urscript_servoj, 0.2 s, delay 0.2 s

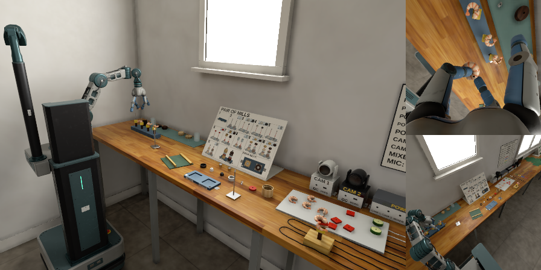R joints 72 16 24 65 35 88 35, 72 -583 1101, -2 -4 -100, -93 -37 4, 13, tips 0 -17 157, 105 0 152, 0 15 157, -102 0 153. Torso joints 587. Base. Camera -1661 411 1558, 68 -66 -33, -69 -72 2
servoj([1.2650, 0.2791, 0.4204, 1.1417, 0.6138, 1.5303, 0.6089])
rq_move(234)
set_thumb([0.000, -0.017, 0.157])
set_index([0.105, 0.000, 0.152])
set_middle([0.000, 0.015, 0.157])
set_ring([-0.102, 0.000, 0.153])
set_torso([0.587])
set_base([0.000, 0.000, 0.0000])

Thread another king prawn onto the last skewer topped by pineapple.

servoj([1.2871, 0.2511, 0.4147, 1.1497, 0.6049, 1.5295, 0.6235])
rq_move(255)
set_thumb([0.000, -0.014, 0.155])
set_middle([0.000, 0.009, 0.154])
set_base([0.067, 0.000, -0.0030])
